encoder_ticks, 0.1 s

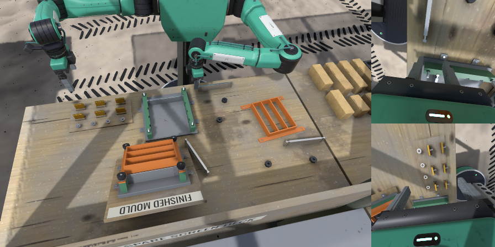R joints 109 72 -89 95 -82 108 -76, 538 -496 277, 0 0 -100, -98 -18 0, 110. L joints 87 21 -89 122 86 -91 21, 405 8 101, 1 0 -100, 98 18 1, 44. Torso joints 606. Base. Camera 1188 -58 953, -54 2 -84, 1 100 1
3284,2864,1034,3132,1111,3275,1185,110,3034,2292,1032,3441,3030,1011,2292,44,606,0,0,2048

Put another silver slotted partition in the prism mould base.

3281,2866,1032,3134,1109,3271,1185,110,3029,2374,1020,3520,3021,1018,2290,44,609,0,0,2048
